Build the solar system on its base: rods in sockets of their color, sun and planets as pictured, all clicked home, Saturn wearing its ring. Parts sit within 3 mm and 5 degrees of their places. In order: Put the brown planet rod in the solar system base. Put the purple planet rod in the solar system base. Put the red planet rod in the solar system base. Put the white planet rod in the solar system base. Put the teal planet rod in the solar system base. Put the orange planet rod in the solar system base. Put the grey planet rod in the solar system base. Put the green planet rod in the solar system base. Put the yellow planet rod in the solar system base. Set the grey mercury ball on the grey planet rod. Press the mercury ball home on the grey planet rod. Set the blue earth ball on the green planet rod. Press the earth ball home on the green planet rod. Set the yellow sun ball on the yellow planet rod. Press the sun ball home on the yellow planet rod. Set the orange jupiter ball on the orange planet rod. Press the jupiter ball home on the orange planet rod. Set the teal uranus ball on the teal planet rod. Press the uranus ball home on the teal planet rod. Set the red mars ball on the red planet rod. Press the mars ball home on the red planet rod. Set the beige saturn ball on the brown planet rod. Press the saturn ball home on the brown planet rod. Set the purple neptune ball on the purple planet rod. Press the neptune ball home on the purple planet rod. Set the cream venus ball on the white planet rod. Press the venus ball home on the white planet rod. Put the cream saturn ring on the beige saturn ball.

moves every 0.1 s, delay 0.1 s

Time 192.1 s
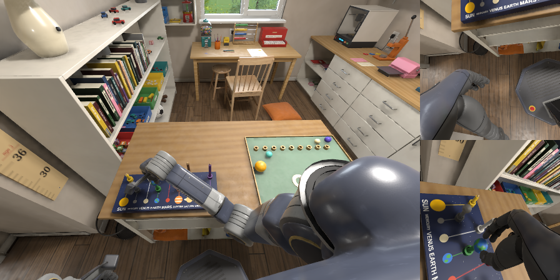C548 R442652331500600500426500567012t515533625i524560626m506560625r490540566l479539560e526634283 L436651242532585458550447432096t515512623i521394624m504394625r487393622l472396602e470628190 E474548

Rt500503499i499495499m500498499
Rt501511496i499492498m500495498r500500498l500500498
Rt501505498i499498499m500497499r501500500l501500500
R501502499t501510496i499497498m500495498r500501498l501500498
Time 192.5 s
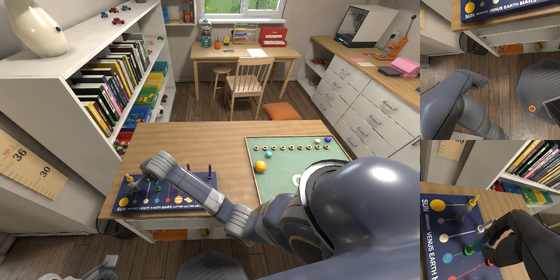C548 R442652331500600500426500567000t516542622i523554624m506556624r490540565l478539559e526634283 L436651242532585458550447432096t515512623i521394624m504394625r487393622l472396602e470628190 E474548

R501505499t501513495i499495498m499494497r500500497l501500497
R501508499
R501511499t501507498i499496499m500498499r500500497
R502514499t500500501i500498500m500501501r500500497l500500498
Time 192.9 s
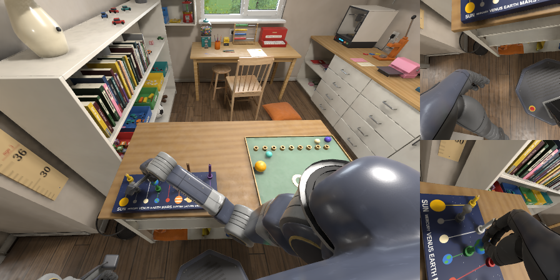C548 R441653331499600501426498567000t515545621i523554624m506553622r490540562l479539556e526634283 L436651242532585458550447432096t515512623i521394624m504394625r487393622l472396602e470628190 E474548

R503517499t500497501i500500501m500502501r500501498l500501498
R503520499i500501500m500502501
R503523499r500502499
Ri500501500
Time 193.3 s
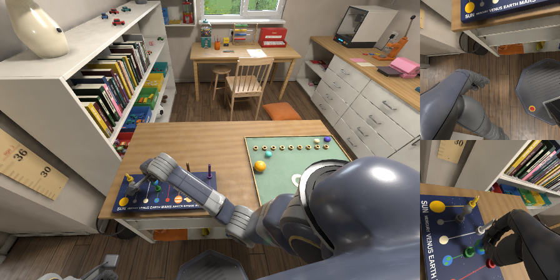C547 R439650332497600502426496567000t515545621i523554624m506555624r490541560l479540554e524631284 L434648243531585458550447431096t515512623i521394624m504394625r487393622l472396602e468625191 E474548

R503522499l500500499
R503514499t500495502i500501500m500501500r500500501l500500501
R503505499t500490503i501506501m500505501r499500503l501499503
R502501500t500487503i501509501m500508501r500498506l500499506
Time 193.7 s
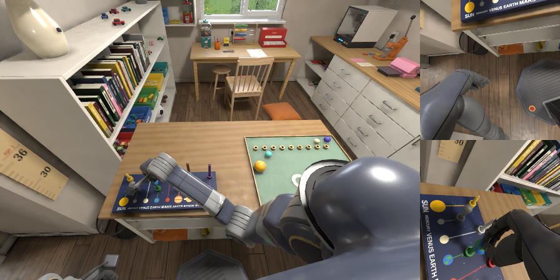C547 R439650332499600501426498567001t515540622i523555623m506557624r490542560l479540555e524631284 L433648244532585458550447432096t515512623i521394624m504394625r487393622l472396602e468625191 E474548

R502499499i501509502
R502497499t500488501i500513501m500510501l500500502
Ri500508501r500500502l500500501
Ri500505500
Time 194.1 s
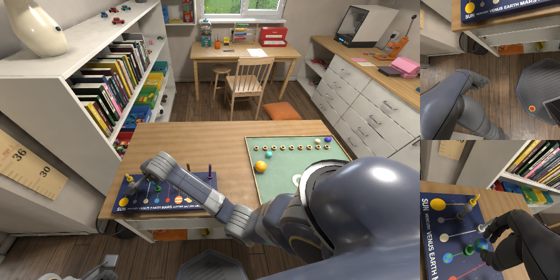C548 R442653331500600500426500567027t515526624i524569625m506568625r490540565l478539559e526634283 L436651242532585458550447432096t515512623i521394624m504394625r487393622l472396602e470628190 E474548

hold
hold
R500501499
R500506498
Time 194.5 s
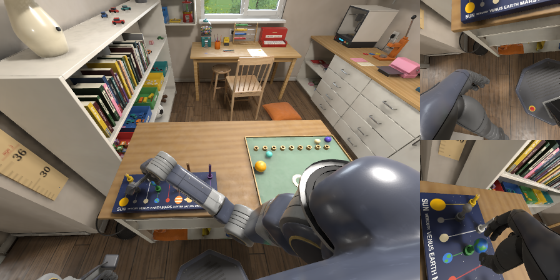C548 R442653331500600500426500567030t515524624i524570625m506570626r490540566l478539560e526634283 L436651242532585458550447432096t515512623i521394624m504394625r487393622l472396602e470628190 E474548

R500512498
R500513499
R500511499
R501506499
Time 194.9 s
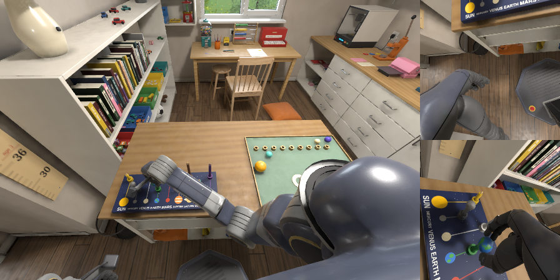C548 R441659331500600500426500567031t515524624i524570625m506570626r490540566l478539560e527634282 L436651242532585458550447432096t515512623i521394624m504394625r487393622l472396602e470628190 E474548

hold
hold
Rt500504500i500496500m500495500
Rt500505500i500495500
Rt500504499i500498499m500498499
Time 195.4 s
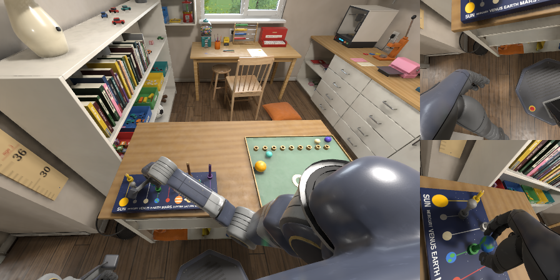C548 R441659331500600500426500567027t515526624i524569626m506567626r490540566l478539560e527634282 L436651242532585458550447432096t515512623i521394624m504394625r487393622l472396602e470628190 E474548

Rt501516495i499492497m500493496r500500498l501500498
Rt503530488i498486495m500486493r500500497
Rt505538482i497480493m499481491l501500497
Rt505538482i497479493r500500497
R500497500t505538481i497478492m499480491r500500497l501500497
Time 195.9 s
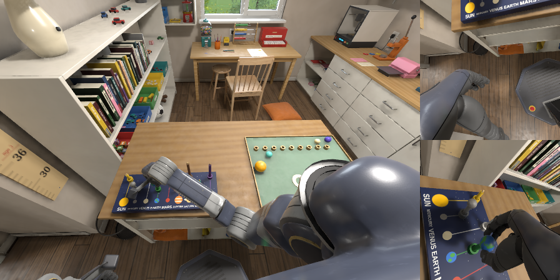C548 R441659330500600500426500567022t515530623i524568625m505566624r490540563l479539557e528634281 L436651242532585458550447432096t515512623i521394624m504394625r487393622l472396602e470628190 E474548

R500496500t505538482i497478493r500500497
Rt505535483i496480493m501482492r500500497l500500498
Rt504533485i496482494m501484493r500500497l500500498
Rt504529488i497484495m501486495l500500498
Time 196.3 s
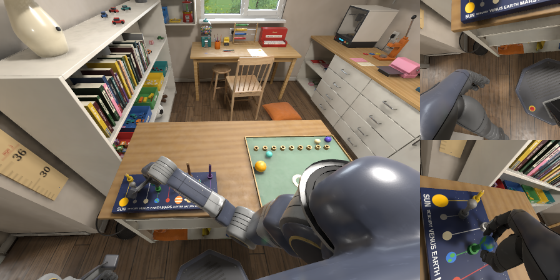C548 R441659330500600500426500567022t515530624i524567625m506565624r491540560l479539554e527634281 L436651242532585458550447432096t515512623i521394624m504394625r487393622l472396602e471628190 E474548

Rt503527490i498485496m500488495r500501498l500501498
Rt502520494i498489498m500491497
Rt500507498i499496499m500497499r500500501l500500501
Rt500499500i499501500m500501500
R501497499t500498499i500502499m500502499
Rt500498499i500503499m500503499
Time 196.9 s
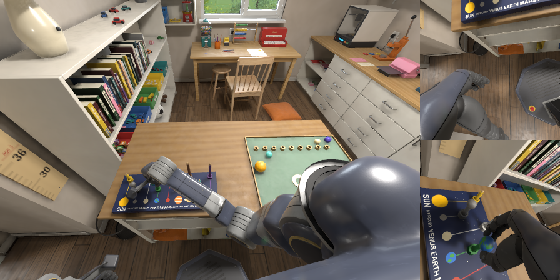C548 R441658330500600501426500567026t515527624i524569626m506567625r491540559l479540553e527634282 L436651242532585458550447432096t515512623i521394624m504394625r487393622l472396602e471628190 E474548

Rt500497500i500504500m500504500
Rt500490500i500509500m500509500r500500502l500500502
Rt500491501i499506501m500507501r500500504
Ri500502500
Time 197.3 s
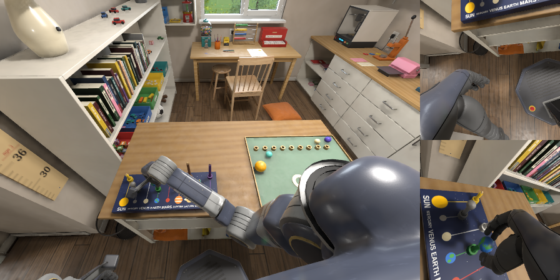C548 R441658331500600501426500567039t515521624i524576625m506574625r491540560l479540555e527634282 L436651242532585458550447432096t515512623i521394624m504394625r487393622l472396602e470628190 E474548

Rt500498500i500499500r499501503l500500502
R501498499i500499500r499500502
R501492500r500500502l500500502
R502482500r500500502l500500502
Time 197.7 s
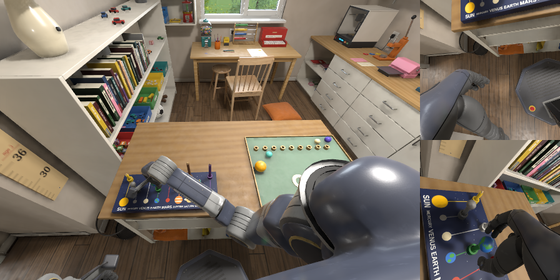C548 R441658330500600500426500567044t515517624i524576625m506576625r490540564l478540557e527634282 L436651242532585458550447432096t515512623i521394624m504394625r487393622l472396602e470628190 E474548

R507469501500502500500
R514460502500505500500
R526461506500508500500t500500501l501500501
R538470509500512500500t500496501i500505500m500505500
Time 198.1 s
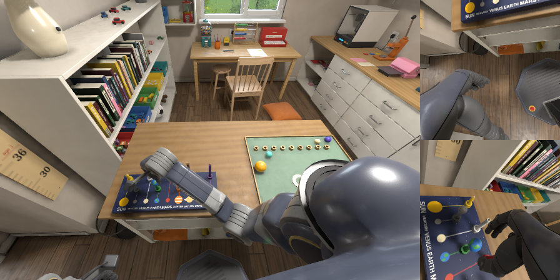C548 R446643332500600501429499571044t515517624i524576625m506576625r490540566l478540559e525633285 L436651242532585458550447432096t515512623i521394624m504394625r487393622l472396602e470628190 E474548

R546483511500515500500t500487500i500513500m500513500
R549493511499516499500t500487500i500513500m500513500
R550499512499516499500
R551501513500516500500
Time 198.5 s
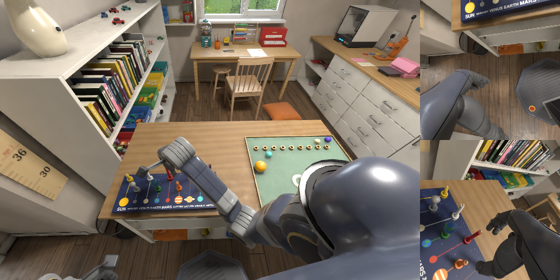C548 R466637337500600500447500585068t515505624i524589626m506589625r490540566l479539559e531635281 L436651242532585458550447432096t515512623i521394624m504394625r487393622l472396602e470628190 E474548

R551502512500516500500
R551502512500517499500
R550502512500517499500
R550502512500516500500
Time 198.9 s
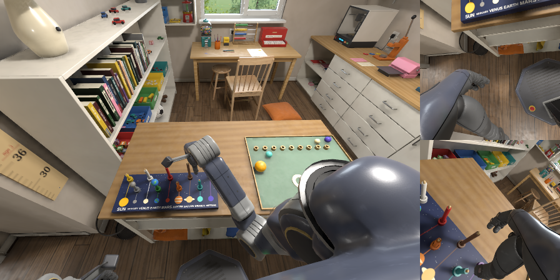C548 R488638343500600500471500596072t515503625i524590625m506590625r490540566l479539559e537637274 L436651242532585458550447432096t515512623i521394624m504394625r487393622l472396602e470628190 E474548

R550502512500516500500
R550501512500516499500
R550501512500516499500
R550502512501516500500
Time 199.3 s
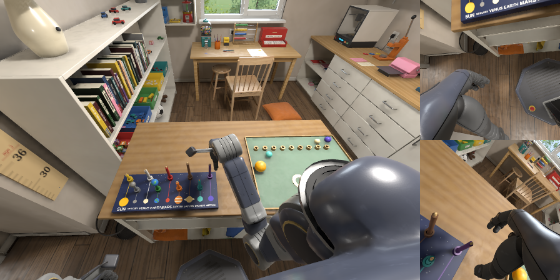C548 R511638349500600500496500600072t515503625i524590625m506590625r490540566l479539559e540637270 L436651243532585458550447432096t515512623i521394624m504394625r487393622l472396602e470628190 E474548

R550502512501517500500
R550501511500517499500
R550501512500516499500
R550502512500516500500
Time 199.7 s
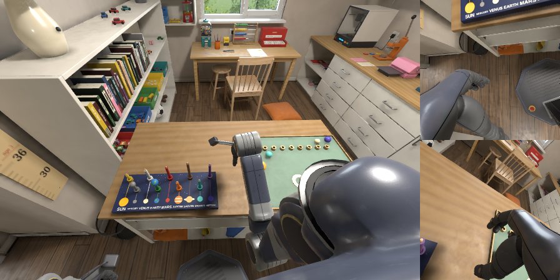C548 R533639354500600500521500598072t515503625i524590625m506590625r490540566l479539559e540637270 L436651243532585458550447432096t515512623i521394624m504394625r487393622l472396602e470628190 E474548

R549504512500516500500
R548508512500516499500
R544518510500515499500
R538527509501513500500
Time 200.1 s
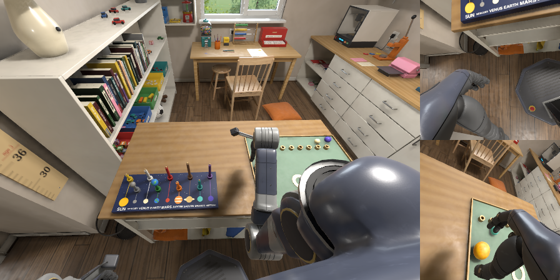C548 R555643360500600500545500589072t515503625i524590625m506590625r490540566l479539559e539637274 L436651243532585458550447432096t515512623i521394624m504394625r487393622l472396602e470628190 E474548

R528537506501509500500
R517542503501505499500
R507534500501503499500
R501522499
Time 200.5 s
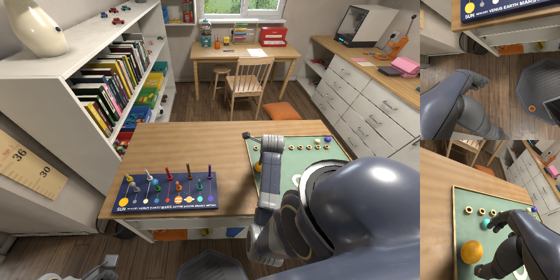C548 R566659363500600500555500583072t515503625i524590625m506590625r490540566l479539559e540638268 L436651242532585458550447432096t515512623i521394624m504394625r487393622l472396602e470628190 E474548

R499510499500500500500
hold
hold
hold
R500500499
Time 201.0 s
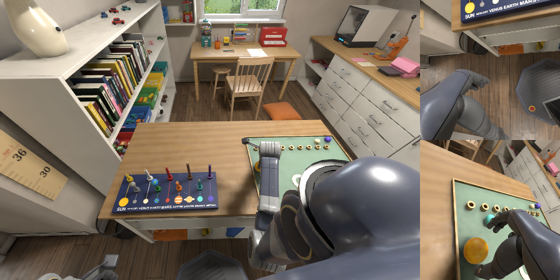C548 R566663363500600500556500583072t515503625i524590625m506590625r490540566l479539559e540638267 L436651243532585458550447432096t515512623i521394624m504394625r487393622l472396602e470628190 E474548

R500503499
R500510498
R500515497
R500518497
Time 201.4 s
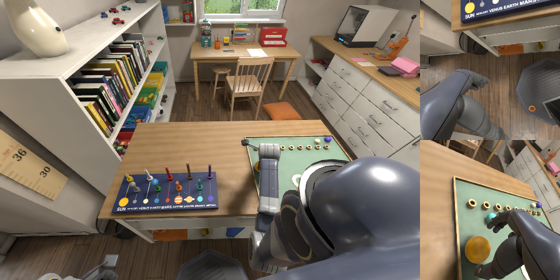C548 R566667362500600500556500583072t515503625i524590625m506590625r490540566l479539559e541638266 L436651243532585458550447432096t515512623i521394624m504394625r487393622l472396602e470628190 E474548

R500519498
R499516499
R499510499
R500504499
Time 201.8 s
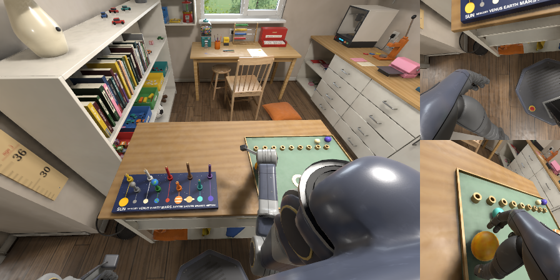C548 R566675362500600500556500583072t515503625i524590625m506590625r490540566l479539559e541638263 L436651243532585458550447432096t515512623i521394624m504394625r487393622l472396602e470628190 E474548

hold
hold
Rt500505500i500495500m500495500
hold
Ri500495500m500495500
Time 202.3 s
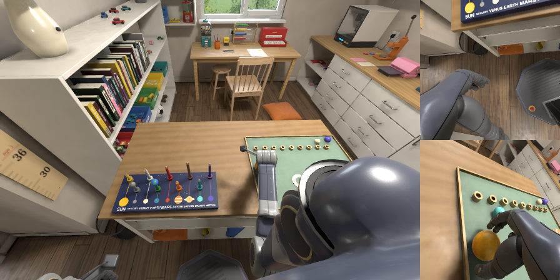C548 R566675362500600500556500583065t515506625i524586625m506587625r490540566l479539559e541638263 L436651243532585458550447432096t515512623i521394624m504394625r487393622l472396602e470628190 E474548

Rt500504500i500495500m500495500
Rt500504500i500495500m500495500
Rt500504500i500495500m500495500
Rt500504500i500495500m500495500
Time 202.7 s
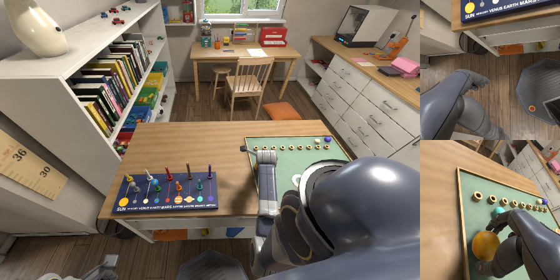C548 R566675362500600500556500583055t515511625i524581625m506581625r490540566l479539559e541638263 L436651243532585458550447432096t515512623i521394624m504394625r487393622l472396602e470628190 E474548

Rt500504500i500495500m500495500
Rt500499500i500499500m501495500
Rt501504500i500499500m500499500
Rt501509499i499497499m500498499r500500498l500500498
Rt501514498i499495499m500496498r500500497
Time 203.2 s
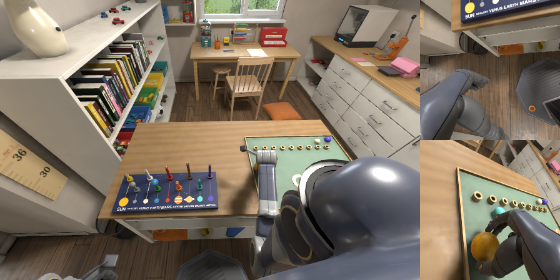C548 R566675362500600500556500583052t515511625i524578625m506578626r490540566l479540559e541638263 L436651243532585458550447432096t515512623i521394624m504394625r487393622l472396602e470628190 E474548

R500496499t500512499l500500497
R500490499t500512499i500492500m500493499r500500497
R500483499r500500497l501501498
R500477499l501501498
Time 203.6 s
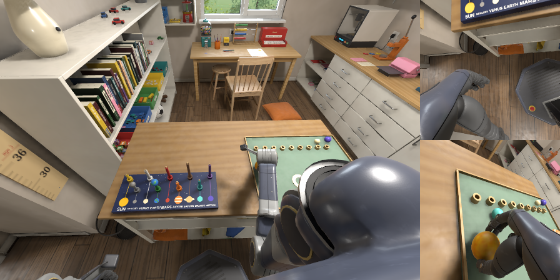C548 R566671362500600500556500583050t515513624i524578626m506578625r490540562l479540556e541638264 L436651242532585458550447432096t515512623i521394624m504394625r487393622l472396602e470628190 E474548

R500476499r500500497l500501498
R500480499
R500487499i499494499r500501497l500500498
hold
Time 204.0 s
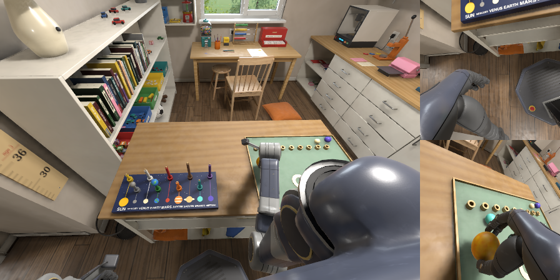C548 R566663362500600500556500583050t515512624i524578626m506578626r490540559l479541553e540638267 L436651243532585458550447432096t515512623i521394624m504394625r487393622l472396602e470628190 E474548

R501498500r500501498l500501498
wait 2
Rt501513499r499501499l500500499
hold
R499499499
hold
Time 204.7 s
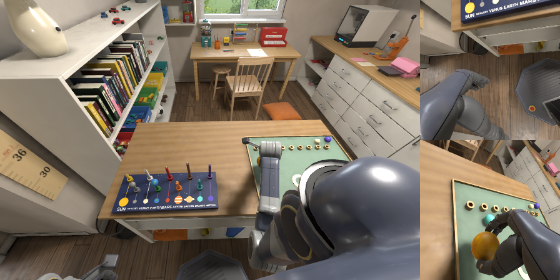C548 R566662362500600500556500583050t515512624i524578626m506578626r490542556l478542551e540638267 L436651242532585458550447432096t515512623i521394624m504394625r487393622l472396602e470628190 E474548

R499500498
hold
R500499499
R500497500
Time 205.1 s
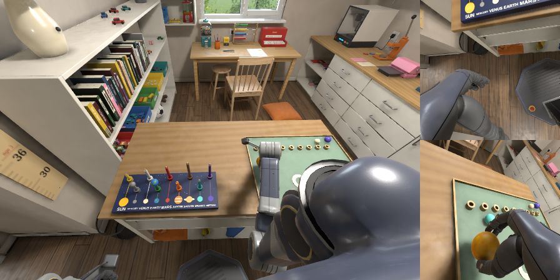C548 R566662362500600500556500583050t515512624i524578626m506578626r490542556l478542551e540638267 L436651242532585458550447432096t515512623i521394624m504394625r487393622l472396602e470628190 E474548

R498491500
R493484500500499500500
R477483503500495500500
R461486505500491500500
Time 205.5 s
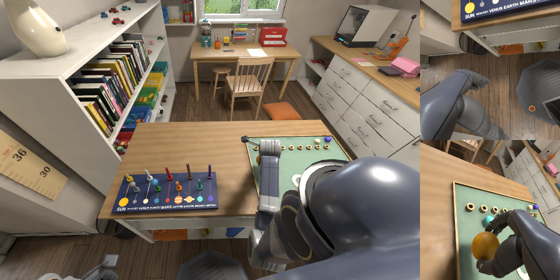C548 R563658362500600500554500584050t515512624i524578626m506578626r490542556l478542551e540638269 L436651242532585458550447432096t515512623i521394624m504394625r487393622l472396602e470628190 E474548

R452491507500490500500
R449494508500489500500
R448496508500489500500
R449496507500489500500
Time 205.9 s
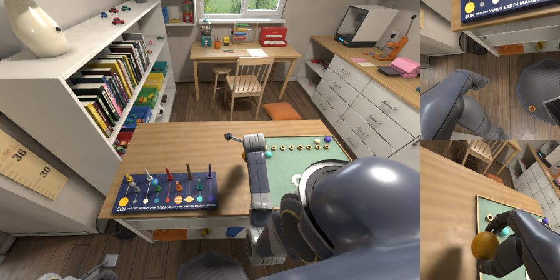C548 R541654366500600500540500592050t515512624i524578626m506578626r490542556l478542551e539637272 L436651243532585458550447432096t515512623i521394624m504394625r487393622l472396602e470628190 E474548

R449496507500488500500
R448496508500488500500
R448496507500489501500
R449496506500489501500
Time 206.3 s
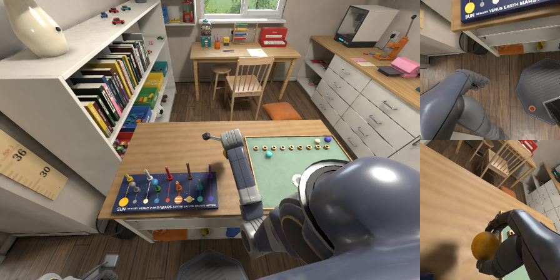C548 R518653370501600500523500597050t515512624i524578626m506578626r490542556l478542551e535636279 L436651242532585458550447432096t515512623i521394624m504394625r487393622l472396602e470628190 E474548

R449495505500488500500
R448495503500488500500
R448495500500488501500
R448495499500487501500
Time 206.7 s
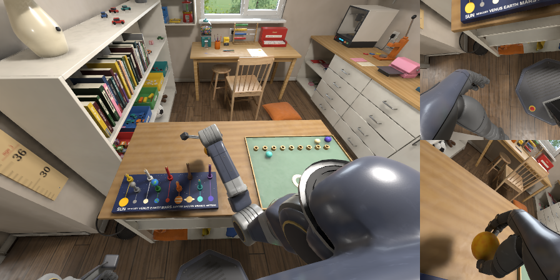C548 R494651372501600500505500600050t515512624i524578626m506578626r490542556l478542551e530634286 L436651242532585458550447432096t515512623i521394624m504394625r487393622l472396602e470628190 E474548

R448495497500486501500
R448495494501486500500
R449495492501487500500
R449495490500486501500
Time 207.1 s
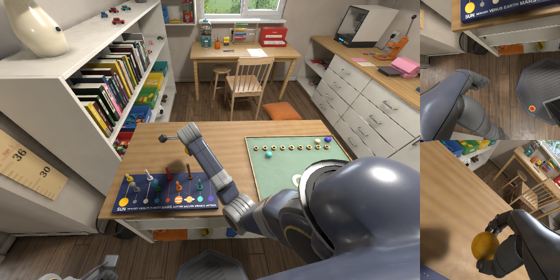C548 R471650370501600500484500599050t515512624i524578626m506578626r490542556l478542551e522630292 L436651242532585458550447432096t515512623i521394624m504394625r487393622l472396602e470628190 E474548

R450495488500486501500
R450494486500486501500
R451494484500485500500
R452494482500485500500
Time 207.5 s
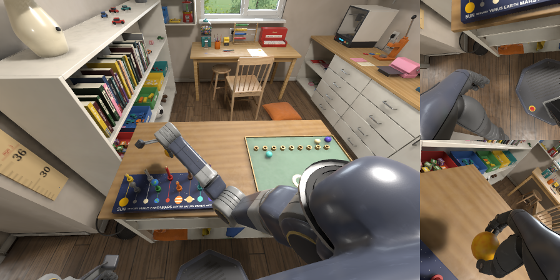C548 R448647365500600500463500593050t515512624i524578626m506578626r490542556l478542551e514625296 L436651242532585458550447432096t515512623i521394624m504394625r487393622l472396602e471628190 E474548

R452495480500485501500
R453494478500485501500
R454494477500485501500
R454494476500485501500
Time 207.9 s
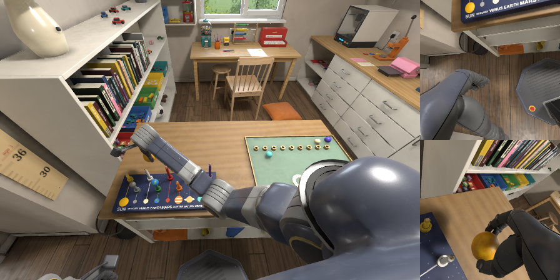C548 R426645356501600500442501581050t515512624i524578626m506578626r490542556l478542551e505619298 L436651242532585458550447432096t515512623i521394624m504394625r487393622l472396602e471628190 E474548

R456495475500485501500
R459495477500486501500
R469495483500489500500t502512499r500501499
R481496489500493500500
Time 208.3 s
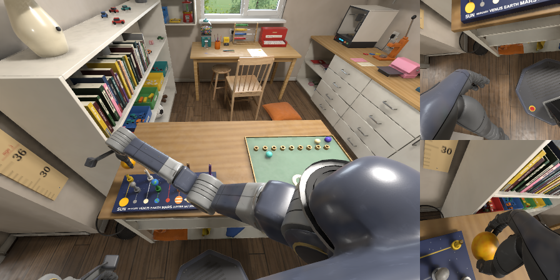C548 R407644345501600500426501567050t515512624i524578626m506578626r490542556l478542551e495611299 L436651242532585458550447432096t515512623i521394624m504394625r487393622l472396602e471628190 E474548

R492498494500497501500
R499499498
hold
hold
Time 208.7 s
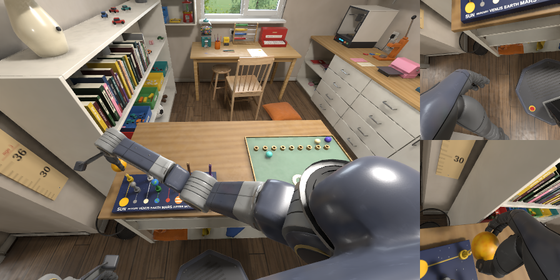C548 R403643343501600500423501563050t516512624i524578626m506577626r490543556l478542551e494610298 L436651242532585458550447432096t515512623i521394624m504394625r487393622l472396602e471628190 E474548

hold
hold
hold
R502499500
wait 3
R502504499t500513499
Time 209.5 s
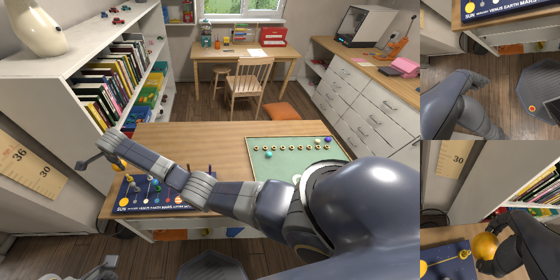C548 R403643344500600500423501564050t516512624i524578626m506577626r490543556l478542551e494610298 L436651242532585458550447432096t515512623i521394624m504394625r487393622l472396602e471628190 E474548

R502510499501500500500
R502518499
R502522498
R502520499
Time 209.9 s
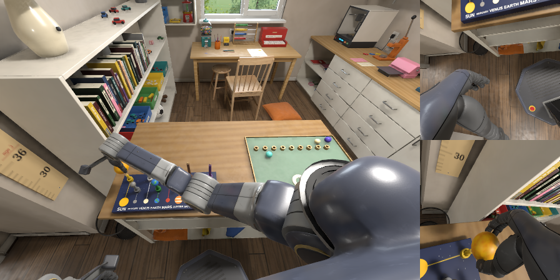C548 R404651343501600500423500564050t515512624i524578626m506577626r490543556l478542551e496612297 L436651242532585458550447432096t515512623i521394624m504394625r487393622l472396602e471628190 E474548

R501515500
R501511499
R501508499
R501504499
